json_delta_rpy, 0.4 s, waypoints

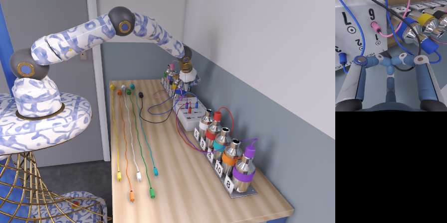R 737 239 140, 37 47 -80, 45 67 59, 2, tips 0 -7 130, 9 3 132, -9 4 132. Base. Camera 317 -791 559, 25 85 -47, 97 -25 6

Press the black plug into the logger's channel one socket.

{"arm": {"position": {"x": 9.6, "y": -0.1, "z": -27.1}, "rotation": {"roll": 2.7, "pitch": -1.9, "yaw": -0.7}, "grip": 0.00, "thumb": {"thumb_x": 0.0, "thumb_y": 2.0, "thumb_z": -0.8}, "index": {"index_x": -7.4, "index_y": -2.8, "index_z": -5.0}, "middle": {"middle_x": 7.3, "middle_y": -2.6, "middle_z": -5.0}}, "base": {"forward": 0.0, "left": 0.2, "turn_left": 0.0}}
